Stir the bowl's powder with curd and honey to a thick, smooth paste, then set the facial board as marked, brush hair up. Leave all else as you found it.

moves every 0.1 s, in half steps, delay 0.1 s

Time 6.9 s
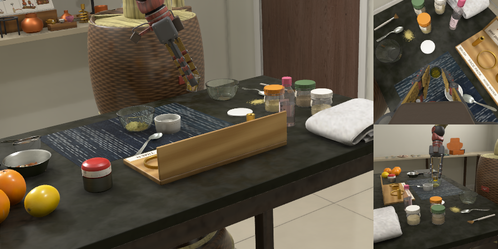C519 R497612655539592503507500400033e467459708

R405504470499500523500
R413504470499500523500
R424508476498500525500
R435510480498500525500
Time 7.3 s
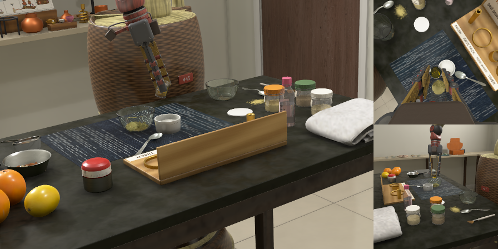C519 R477613649526597502507500400033e462458704

R445512483498500525500
R454510486497500522500
R473506493498500514500
hold
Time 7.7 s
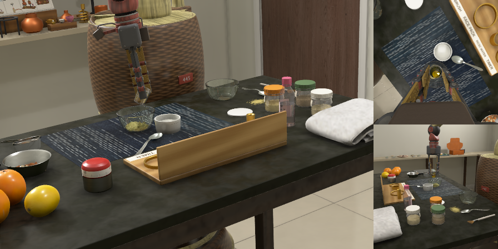C519 R465616644509600501507500400033e461459701

hold
R499496502499500502500
hold
hold
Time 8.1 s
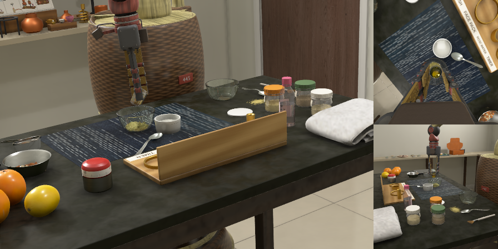C519 R464616644507600500507500400033e461459701

R501498503
hold
R501502503501500511500
R501508503498500525500
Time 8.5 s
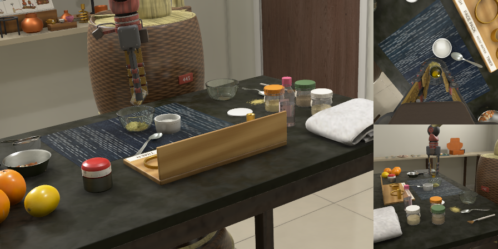C519 R464616644507600500507500400033e462459700

R504512501498500533500
R504510501497500535500
R504506499497500535500e548520488
R504504501498500533500
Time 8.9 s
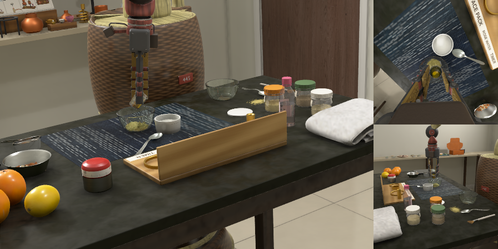C519 R465619644487599500507501400033e469460699

R504502501496500532500
R505502504496500532500
R505504504498500533500
R505504504498500533500
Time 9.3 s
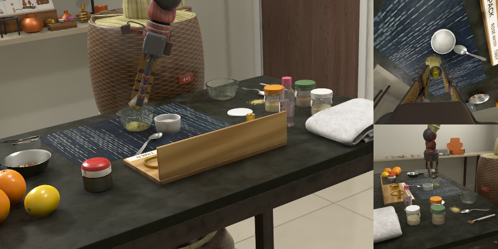C519 R465620643465594498507500400033e478465698

R505504504498500533500
R505504504497500530500
R503502503497500522500
R501500503499500510500
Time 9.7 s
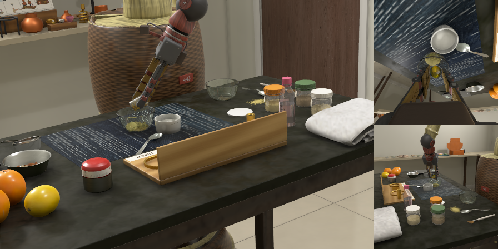C519 R467621643445583496507500400033e487472695

hold
R499496504
hold
hold
